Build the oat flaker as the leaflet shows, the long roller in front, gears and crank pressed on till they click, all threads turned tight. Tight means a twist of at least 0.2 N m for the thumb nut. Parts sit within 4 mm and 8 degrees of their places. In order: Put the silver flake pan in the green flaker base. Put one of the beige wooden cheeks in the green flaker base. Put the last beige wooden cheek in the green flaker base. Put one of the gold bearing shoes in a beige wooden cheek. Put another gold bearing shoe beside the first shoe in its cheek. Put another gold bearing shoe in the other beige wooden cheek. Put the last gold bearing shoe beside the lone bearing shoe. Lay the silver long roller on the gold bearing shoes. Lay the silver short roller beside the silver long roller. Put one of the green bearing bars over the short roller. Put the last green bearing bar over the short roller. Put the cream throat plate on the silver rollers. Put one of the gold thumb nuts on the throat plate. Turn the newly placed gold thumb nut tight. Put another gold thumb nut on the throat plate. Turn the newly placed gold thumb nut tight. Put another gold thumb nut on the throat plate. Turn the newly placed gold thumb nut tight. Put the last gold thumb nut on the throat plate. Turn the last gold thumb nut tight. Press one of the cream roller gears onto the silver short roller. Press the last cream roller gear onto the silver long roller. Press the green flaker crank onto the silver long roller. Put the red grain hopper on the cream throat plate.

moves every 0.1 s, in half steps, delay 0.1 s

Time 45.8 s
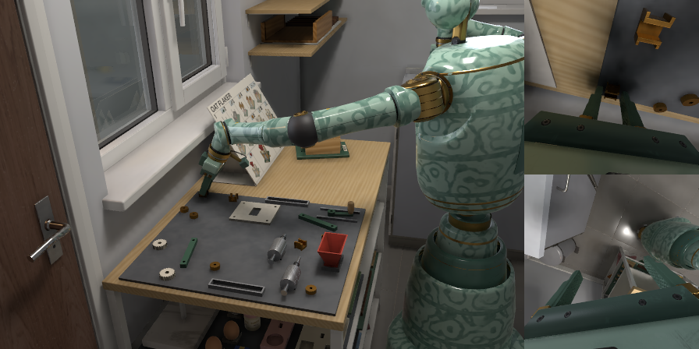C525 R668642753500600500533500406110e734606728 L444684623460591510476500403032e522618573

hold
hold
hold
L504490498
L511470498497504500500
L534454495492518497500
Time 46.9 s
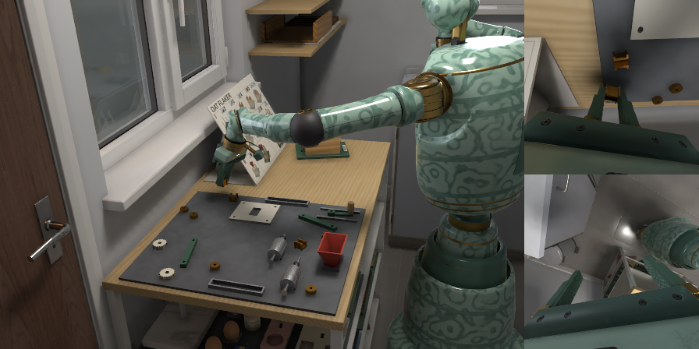C525 R668642753500600500533500406110e733606728 L465675619471595510438488423023e525611556

L608478506484562485500
L607476518485562484500
L600476530486560485500
L595474544489562484500
L588472556492562484500
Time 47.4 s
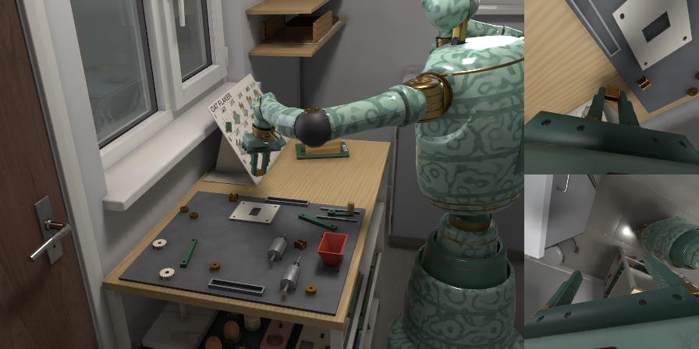C525 R668642753500600500533500406110e733606728 L491669623486599508406489466023e526609552

L582470567494564485500e481486556
L576472575496564485500
L570472580498564483500
L562472584500564483500
L554472588504562485500
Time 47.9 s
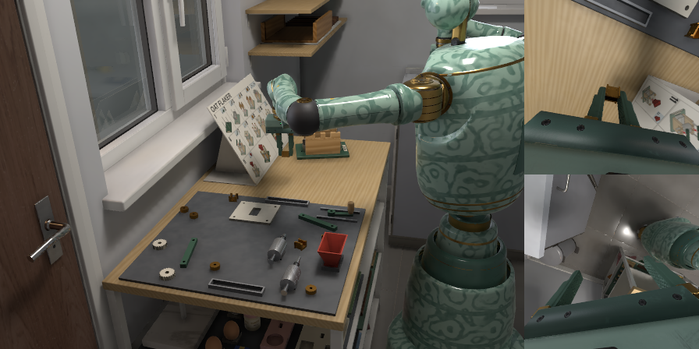C525 R668642753500600500533500406110e733606728 L513662641504600505404502526023e521606567

L551472591506562485500
L550474590508560483500
L550474590509560484500
L549474592512560484500
L550478593515560484500
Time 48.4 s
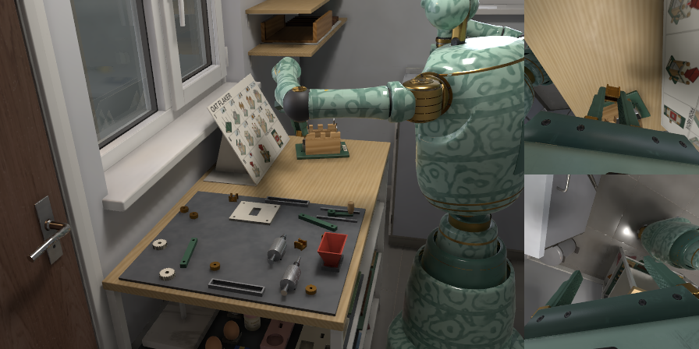C525 R668642753500600500533500406110e733606728 L527654666522598502436512576023e521606593

L550486590518558483500
L547502583519556484500
L543526573519552484500
L534544551517542488500
L518552523513526492500
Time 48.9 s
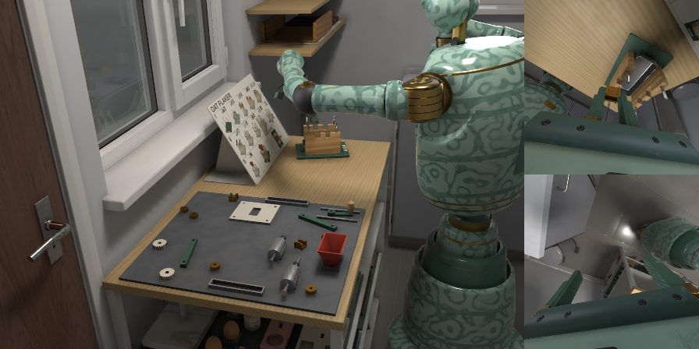C525 R668642753500600500533500406110e733606728 L540654690538592500489505599023e530612619

L506540505507514498500
L501518498
hold
L498500499
hold
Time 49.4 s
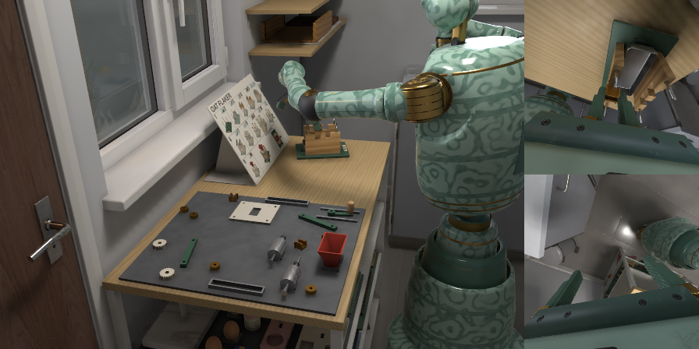C525 R668642753500600500533500406110e733606728 L543662693541591500503499600023e533618623

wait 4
L500498497
hold
hold
hold
L500502500501500498500
L500506500
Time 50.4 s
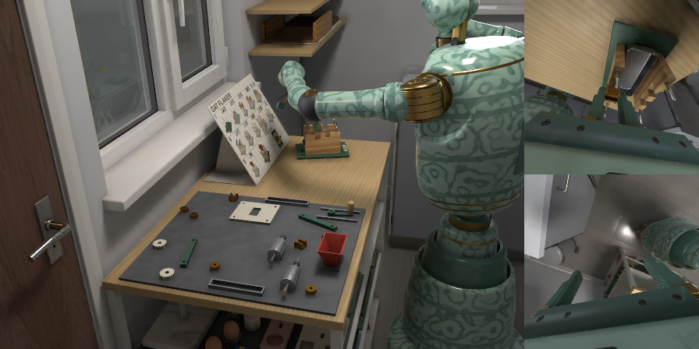C525 R668642753500600500533500406110e733606728 L542662693541591500502499600023e533618622

L501508498
L503510500
L500510500
L500510500
L501512498
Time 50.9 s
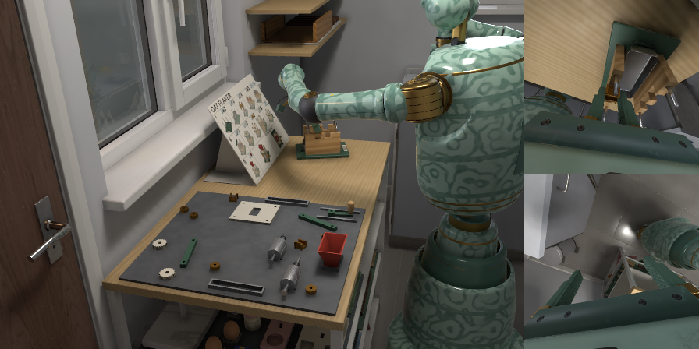C525 R668642753500600500533500406110e733606728 L542664693542591500502499600023e533620622

L500498500
hold
hold
hold
hold
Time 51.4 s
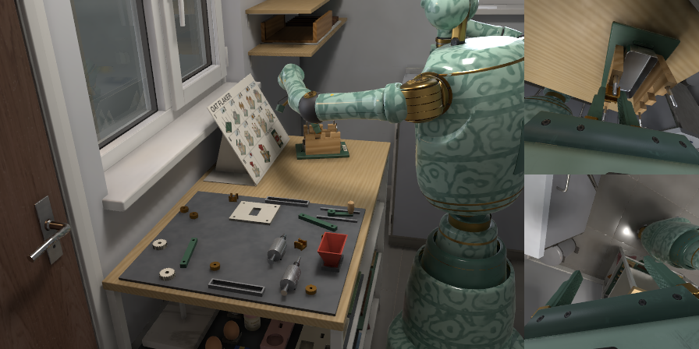C525 R668642753500600500533500406110e733606728 L542664693542591500502499600023e533620623

hold
L500500497
L500498497
L500500497
L498504499498500499500
L500510500
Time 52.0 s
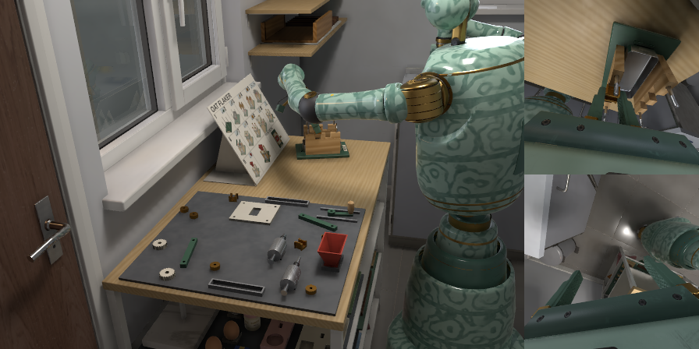C525 R668642753500600500533500406110e733606728 L542664693542591500502499600023e533620623

L500498500
hold
hold
hold
L501498498
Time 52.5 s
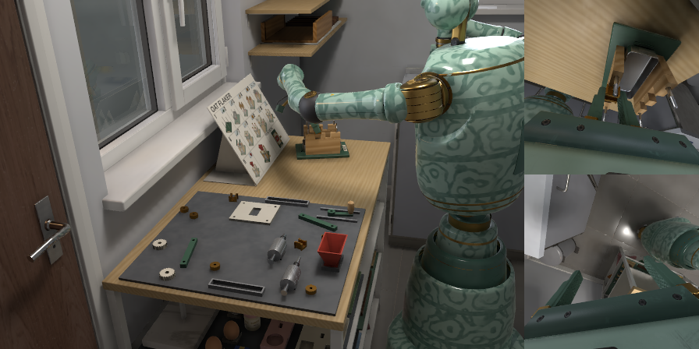C525 R668642753500600500533500406110e733606728 L542664693542591499502500600023e533620623

hold
hold
L501498498502500501500
hold
L500502500
L500508500
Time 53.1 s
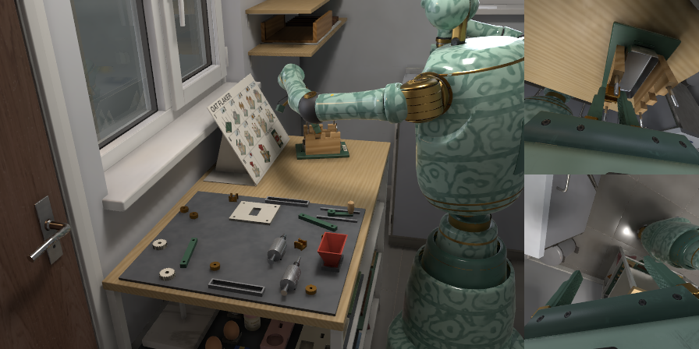C525 R668642753500600500533500406110e733606728 L542664693542591500502499600023e533620622

L500512500
L500498500
hold
hold
hold
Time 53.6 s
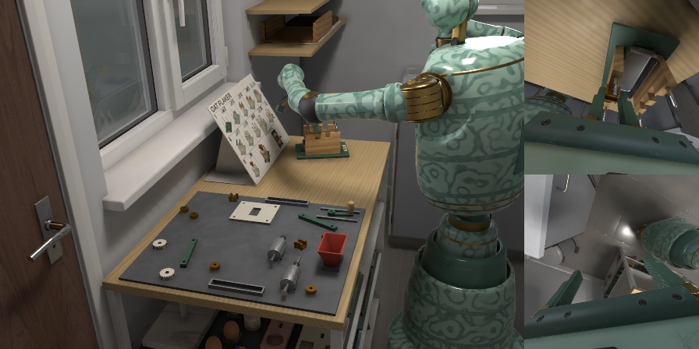C525 R668642753500600500533500406110e733606728 L542664693542591500502499600023e533620622

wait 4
L501500498
L501504498
L501510498
L500498500
hold
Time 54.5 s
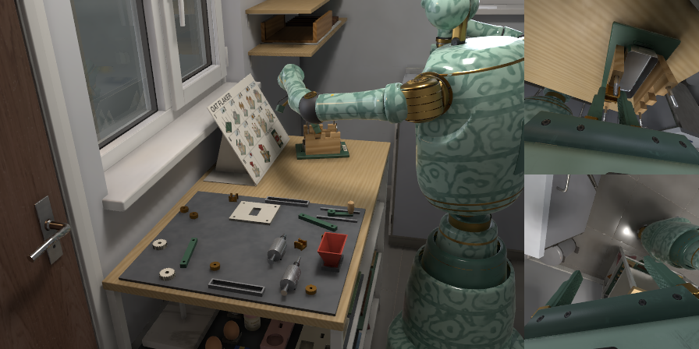C525 R668642753500600500533500406110e733606728 L542664693542591500502499600023e533620622

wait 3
L501500498
hold
hold
L500498497
L500502497
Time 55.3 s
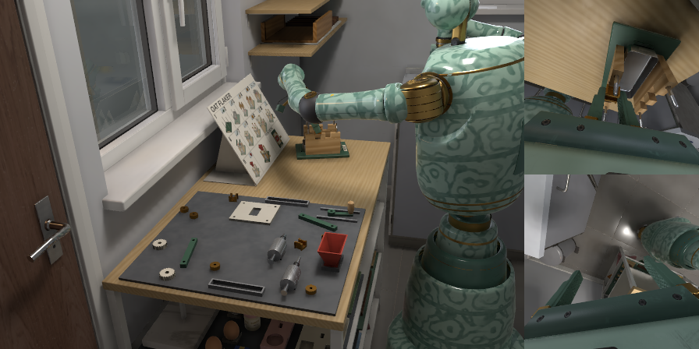C525 R668642753500600500533500406110e733606728 L542664693542591500502499600023e533620622

L500508500
L500512500
L501498498
hold
hold
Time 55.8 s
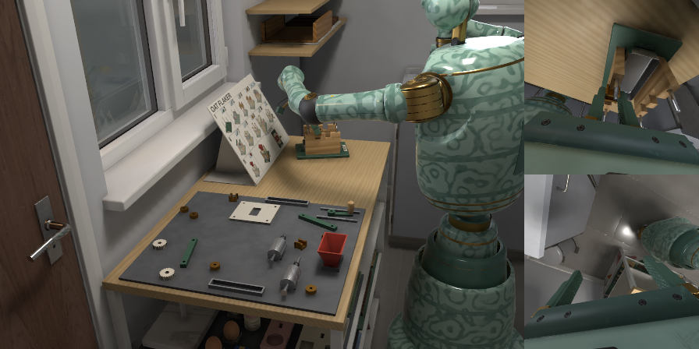C525 R668642753500600500533500406110e733606728 L542665693542591500502499600023e533620622

hold
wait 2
L500500500
L500502500
L501504498
hold
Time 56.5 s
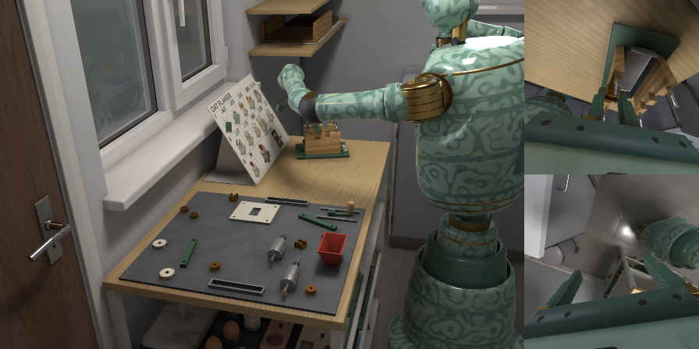C525 R668642753500600500533500406110e733606728 L542664693542591500502499600023e533620622

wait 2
L500504500
hold
L501504498500500500500
L503504500
hold
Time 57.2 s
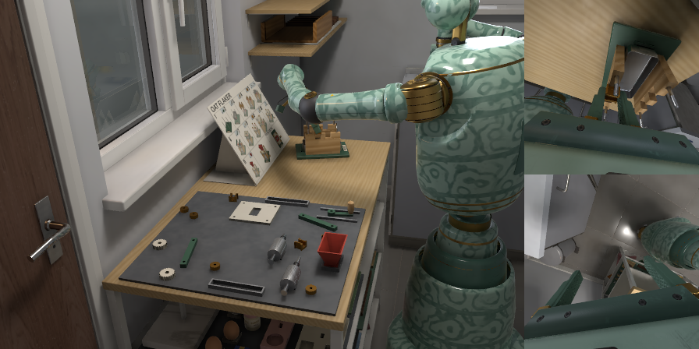C525 R668642753500600500533500406110e733606728 L542664693542591500502499600023e533620622

L502504497
hold
hold
L500504497
L498504499
L496504499
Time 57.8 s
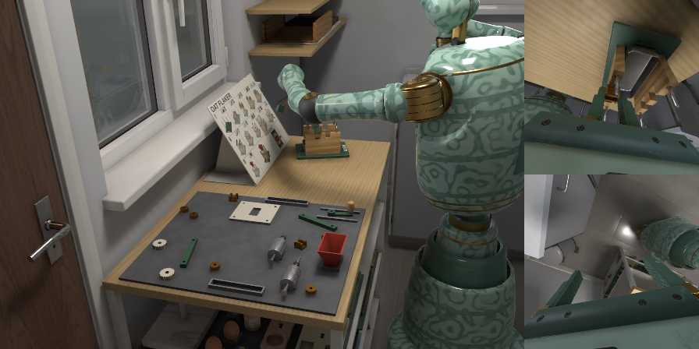C525 R668642753500600500533500406110e733606728 L542664693542591500502499600023e533620622

L497504500
L499504502
L499504502
hold
L502502501
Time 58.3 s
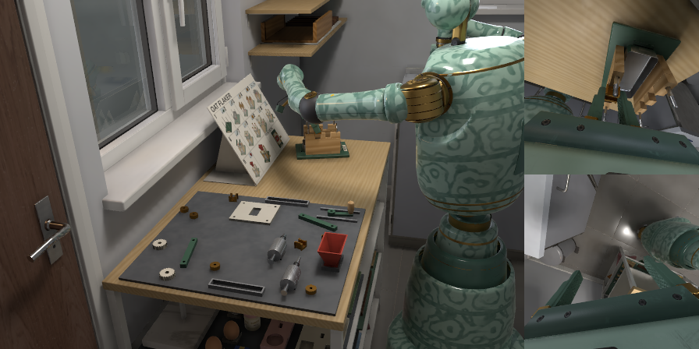C525 R668642753500600500533500406110e733606728 L542665693542591500502499600023e533620623

L503498500
L503500500
L501504498
L501504498
L500504500
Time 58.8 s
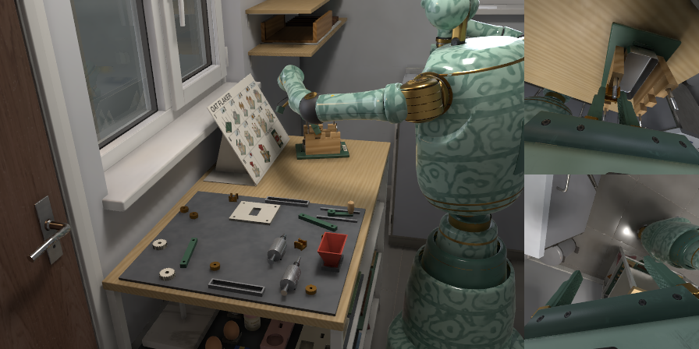C525 R668642753500600500533500406110e733606728 L542665693542591500502499600023e533621623

L500504500
L501504498
L501504498
L501504498
L500504500
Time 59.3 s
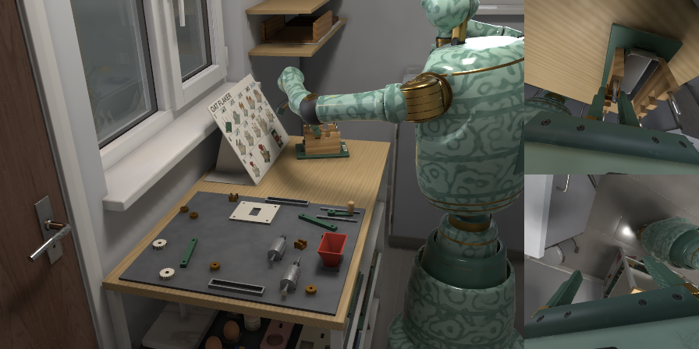C525 R668642753500600500533500406110e733606728 L542667693542591500502499600023e534621623

L500504500
L501504498
L501504498
hold
L500502500
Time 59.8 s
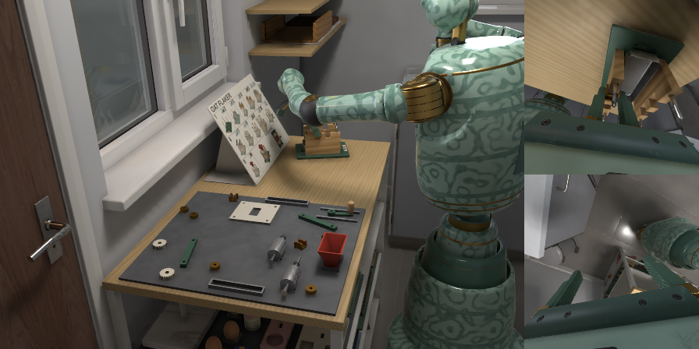C525 R668642753500600500533500406110e733606728 L542668693542591500502499600023e534622623

L500504500
L500504500
L501504498
L501504498
L500506500
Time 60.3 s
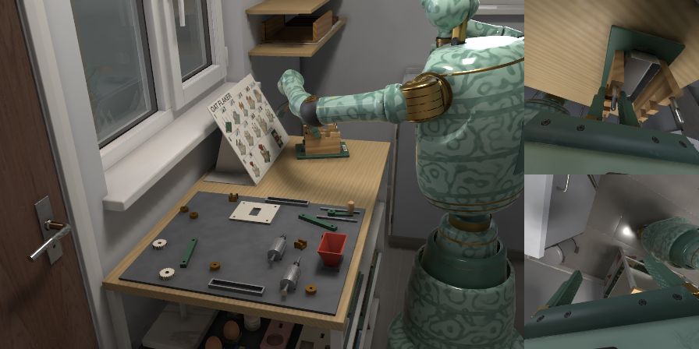C525 R668642753500600500533500406110e733606728 L542669693542591500502499600023e534623623

hold
hold
L501506498
hold
L501504498498500499500
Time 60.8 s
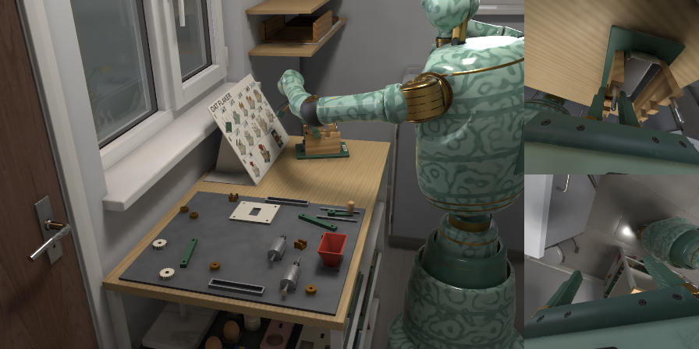C525 R668642753500600500533500406110e733606728 L542669693542591500502499600023e534623623

L500500500500500500500
hold
hold
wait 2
L500500500500500500510
hold
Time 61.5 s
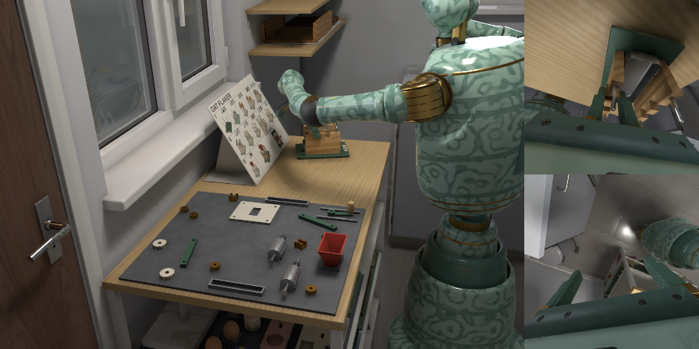C525 R668642753500600500533500406110e733606728 L542669693542591500502499600023e534623623

L501498498
hold
hold
L497482500
L496458499
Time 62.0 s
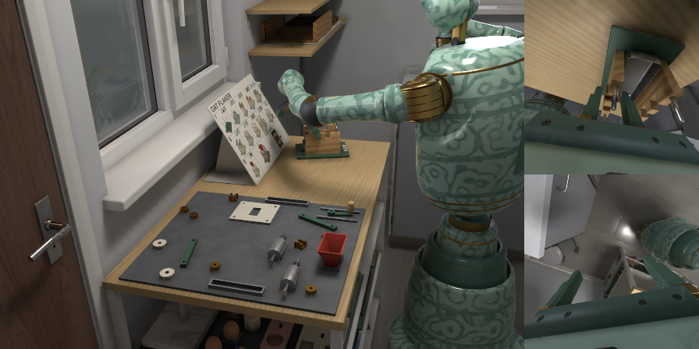C525 R668642753500600500533500406110e733606728 L542669693542591500502499600033e534623623

L486438489502502504500
L472428477501504508500
L456438459500504510500
L440456440500504510500
L431478425501504508500
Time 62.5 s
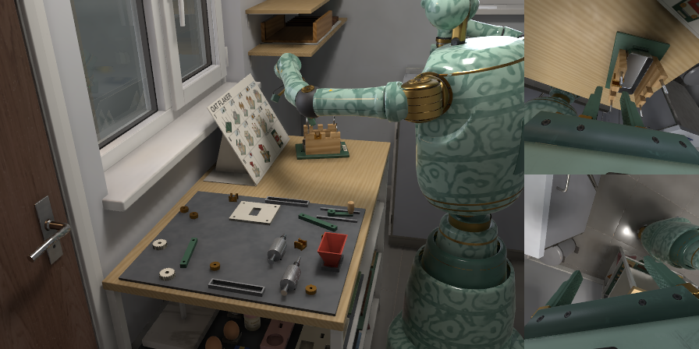C525 R668642753500600500533500406110e733606728 L536654689537593500504498600033e530613618

L429496421503504510500
L427510420502506511500
L427516420499506512500
L429520419500504510500
L430522420500504510500
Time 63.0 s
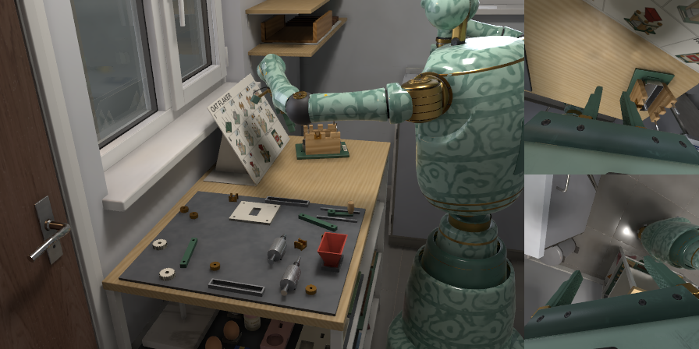C525 R668642753500600500533500406110e733606728 L514654665527596500509497600033e522614595

L429520419500506513500
L430520420500506513500
L429520421500504510500
L427522420500504510500
L429522421500504513500
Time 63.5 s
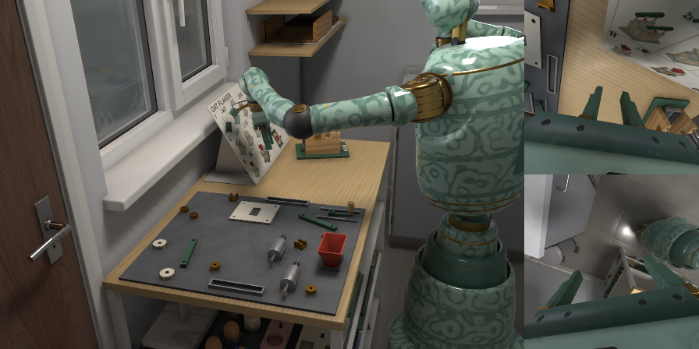C525 R668642753500600500533500406110e733606728 L496659645517598500513497599033e521617582

L430520420500504513500
L432522421499506512500
L431524423499506512500
L434534428500504513500
L441548435500504513500
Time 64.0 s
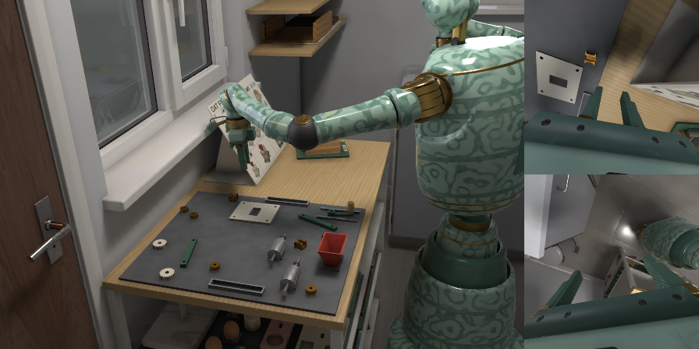C525 R668642753500600500533500406110e733606728 L477665623507600500518499598033e522620571

L461554456500504510500
L483554480
L496538495
L500516500500500503500
hold
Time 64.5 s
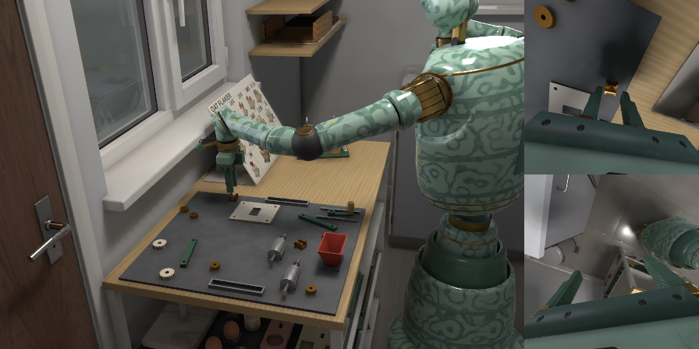C525 R668642753500600500533500406110e733606728 L468678613501600500521500598033e524626568

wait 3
L502500501
hold
hold
L500500500
L503516500500498500500
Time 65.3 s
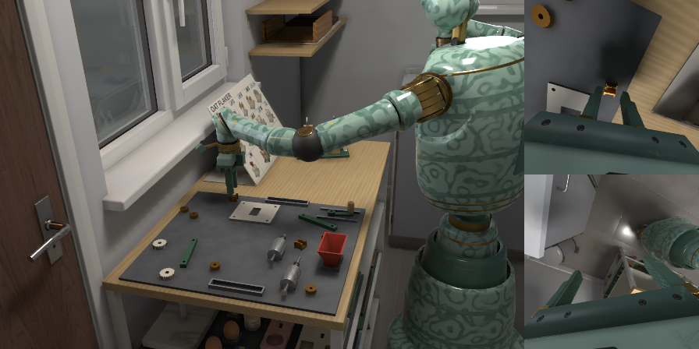C525 R668642753500600500533500406110e733606728 L468679613500600500521500598033e524626568

L505530496
L504534495
L501526498
L502514501
L501504498
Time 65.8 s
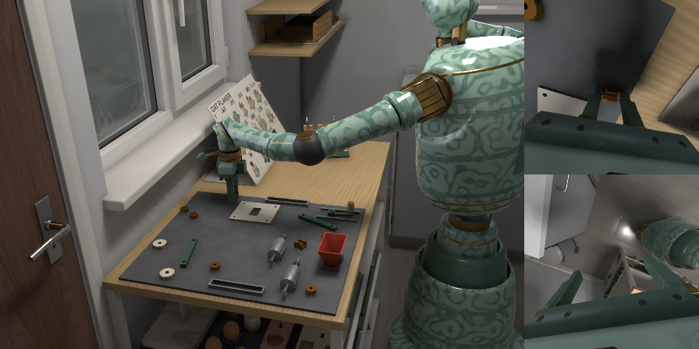C525 R668642753500600500533500406110e733606728 L468686613500600500520500598033e525629568

hold
L500498500500500500467
hold
hold
hold
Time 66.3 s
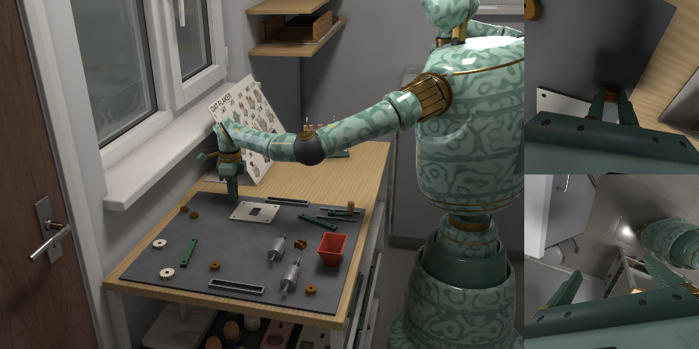C525 R668642753500600500533500406110e733606728 L468686613500600500520500598023e525629568

L501496498
L502478501
L507458508
L530452527500496500500
L553456550
L567466563501496498500
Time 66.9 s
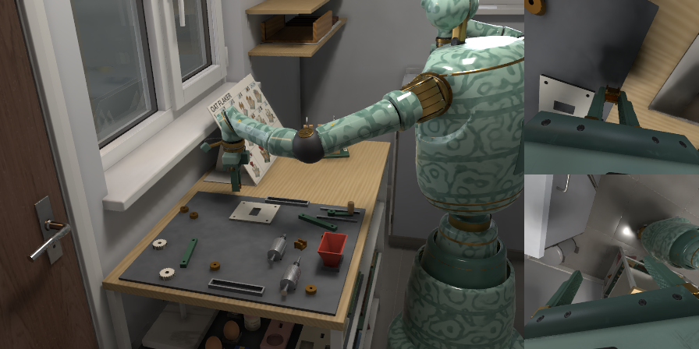C525 R668642753500600500533500406110e733606728 L473678617499600500518500598023e525627567

L574474571501496498500
L577478573501496498500
L579480575500494497500
L577480573
L578478576500496500500
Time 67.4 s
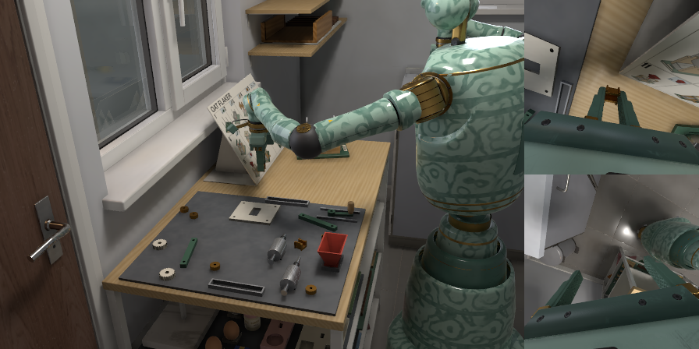C525 R668642753500600500533500406110e733606728 L493671637500600500514500599023e523625570

L576478575500496500500
L577478573501496498500
L577478573501494498500
L577478573
L576478572500496500500
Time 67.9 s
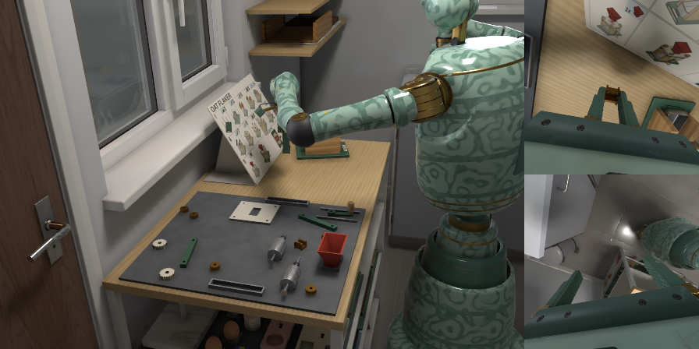C525 R668642753500600500533500406110e733606728 L514666658500600500509500600023e522623585

L576478572500496500500
L574478571500496500500
L576478572501496498500
L574478571503494500500
L576480572
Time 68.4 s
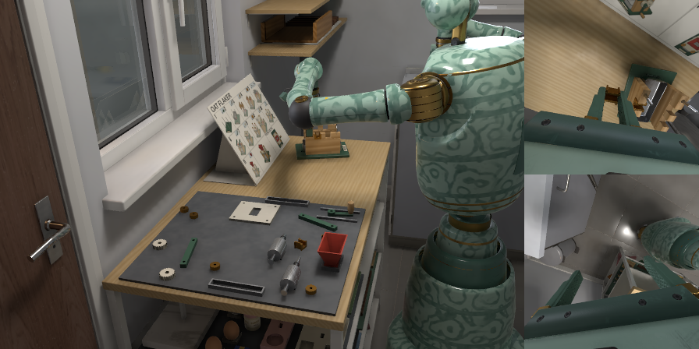C525 R668642753500600500533500406110e733606728 L537659680500600500505500600023e526616609

L575488569500496500500
L567498563500496500500
L541516539
L516528515503498500500
L503522502
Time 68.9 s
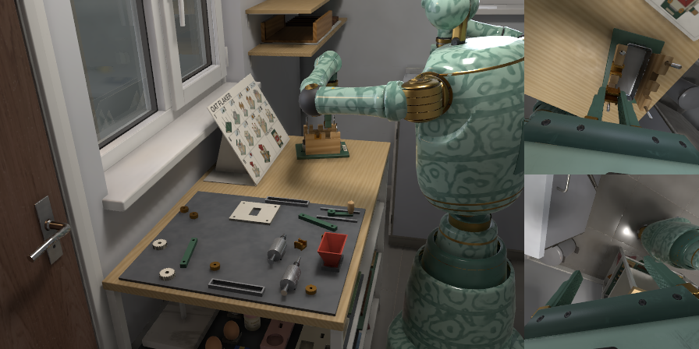C525 R668642753500600500533500406110e733606728 L551661693500600500502500600023e533616624

hold
hold
hold
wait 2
L500498497
hold
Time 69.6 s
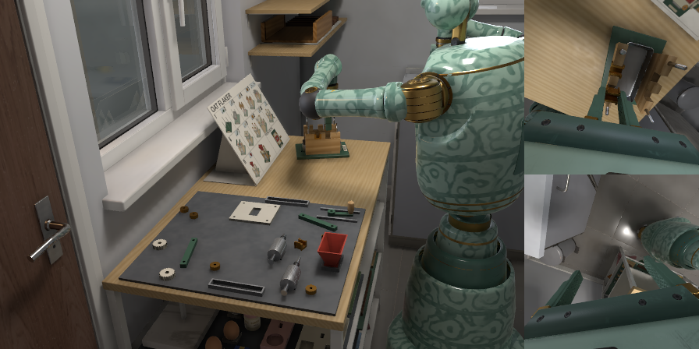C525 R668642753500600500533500406110e733606728 L551662693500600501502499600023e533617624

hold
hold
L500502500
L501506498499502502500
L501510498
L501510498500502503500
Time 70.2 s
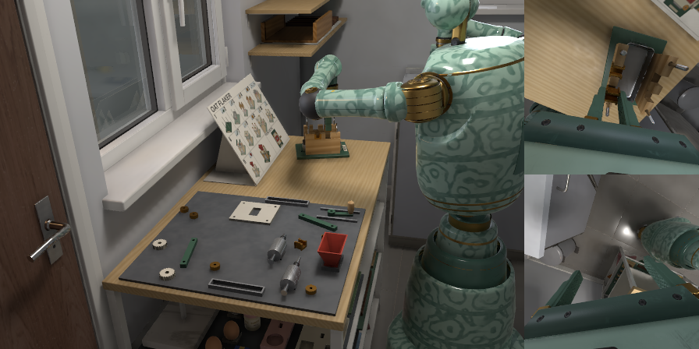C525 R668642753500600500533500406110e733606728 L551663693500600500502500600023e533617624

L501510498
L501510498
L501510498
L500506500
L500502500
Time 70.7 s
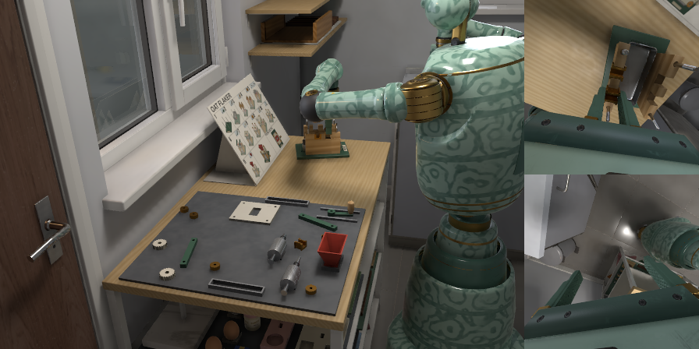C525 R668642753500600500533500406110e733606728 L551666693498600500503500600023e533619623

hold
hold
L500508497
L500516497
L500514500
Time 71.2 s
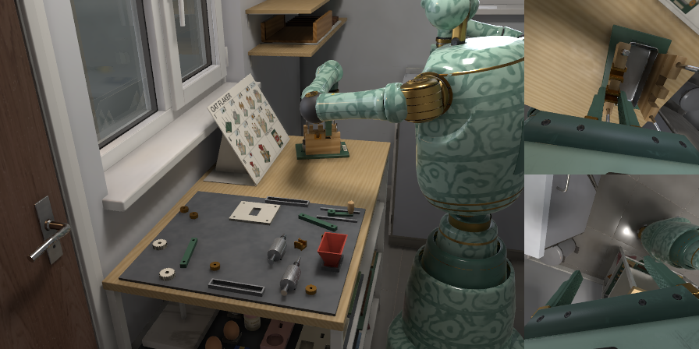C525 R668642753500600500533500406110e733606728 L551668693498600500503500600023e534620623

L500508500500500500510
L501504498
hold
hold
L500496500
L500478500500498500500
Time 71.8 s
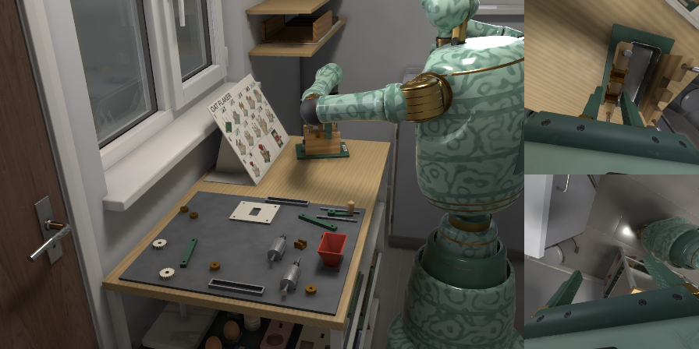C525 R668642753500600500533500406110e733606728 L551670693498600500503500600033e534622623

L498460493500496500500
L488462466500492500500
L478476436500486500500e466490442
L469492414500482500500
L465504404500480497500
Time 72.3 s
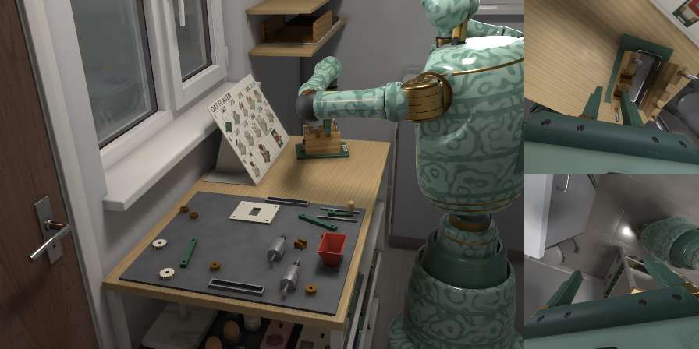C525 R668642753500600500533500406110e733606728 L548663686498600501496499600033e529617617

L463510400498478499500
L465510401498478499500
L466510399498478499500
L466512399498480499500
L463512400498480499500
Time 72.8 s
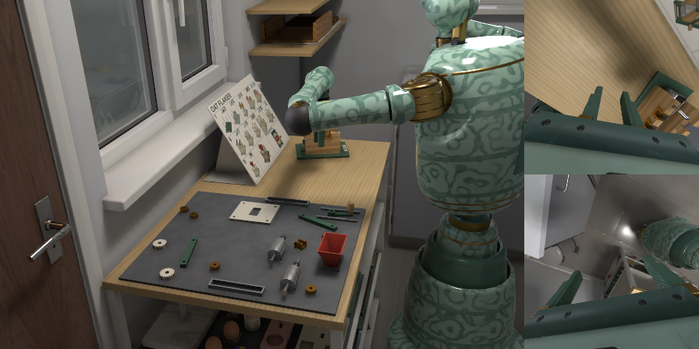C525 R668642753500600500533500406110e733606728 L539665659499600501476499597033e521617589

L463510400498478499500
L464510398498478499500
L464512398498478499500
L464512398498478499500
L465510401498480499500
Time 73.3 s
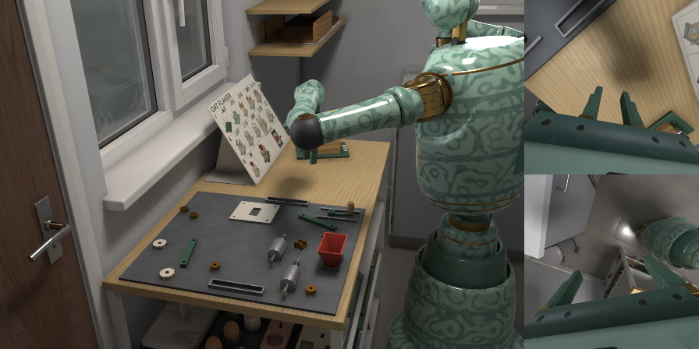C525 R668642753500600500533500406110e733606728 L529668632499600501457499590033e524616559

L463510400498480499500
L465510401498478499500
L465510404500478500500
L467508408499480502500
L472506424497484500500
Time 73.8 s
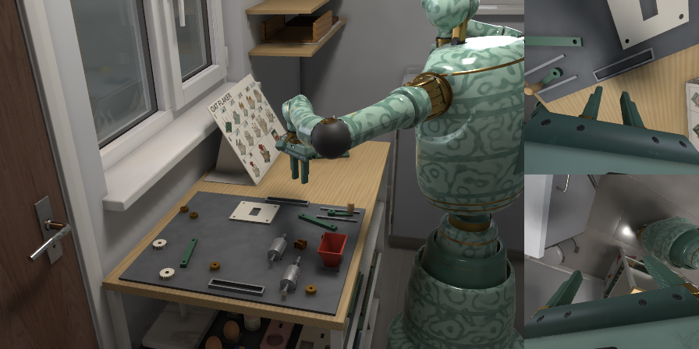C525 R668642753500600500533500406110e733606728 L518671602500600501438499579033e539608531

L481506443500488500500
L490502470500494500500
L497500490
hold
hold
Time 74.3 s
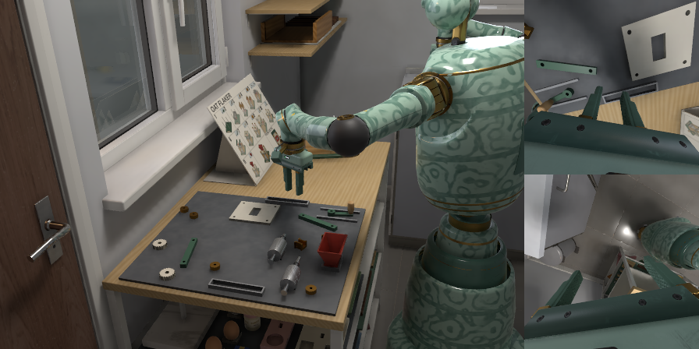C525 R668642753500600500533500406110e733606728 L515672592500600500433500574033e543605526

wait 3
L502500501
hold
hold
L500498500
hold
B501496505
B504485519
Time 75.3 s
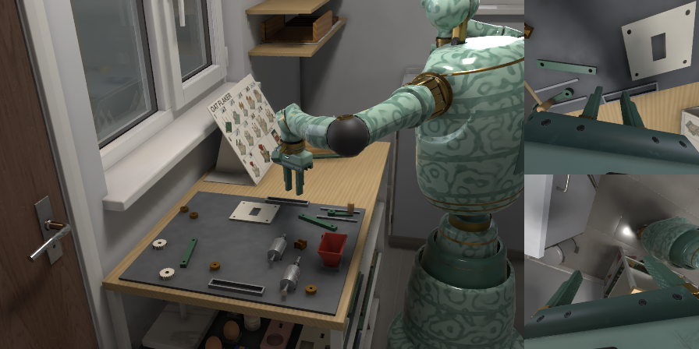C525 R668642753500600500533500406110e733606728 L515672592500600500433500574033e543606526

B508473535
B510467543
B509470539
B505482524
hold
